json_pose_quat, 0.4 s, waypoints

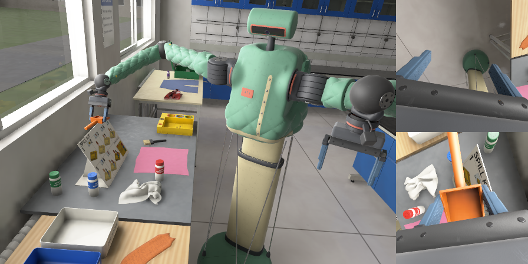R 469 -762 364, 42 21 -88, 39 -92 -3, 68. L 675 439 611, 0 0 -100, 0 -100 0, 110. Base. Camera 1413 413 978, -79 -45 -42, -52 85 8
{"right": {"position": [0.469, -0.762, 0.364], "rotation": [0.064, -0.952, -0.187, -0.234], "gripper": 0.068}, "left": {"position": [0.675, 0.439, 0.611], "rotation": [0.001, -1.000, 0.000, -0.002], "gripper": 0.110}, "base": [0.000, 0.000, 0.000]}

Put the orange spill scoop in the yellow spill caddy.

{"right": {"position": [0.468, -0.762, 0.364], "rotation": [0.064, -0.952, -0.186, -0.235], "gripper": 0.058}, "left": {"position": [0.674, 0.440, 0.612]}, "base": [0.005, 0.020, -0.141]}
